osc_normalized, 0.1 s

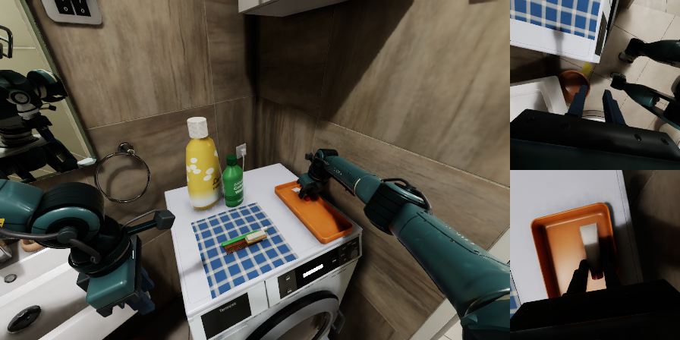R 677 -417 874, 34 6 -94, 15 -99 -1, 25. L 361 98 997, 3 -14 -99, -99 -13 -1, 30. Base. Camera 115 -27 1371, 82 -26 -51, -30 -95 0

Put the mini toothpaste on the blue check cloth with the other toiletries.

[0.000, -0.001, 0.037, 0.000, 0.000, 0.000, 0.59, 0.000, 0.000, 0.000, 0.000, 0.000, 0.000, 0.45, 0.000, 0.000, 0.000]
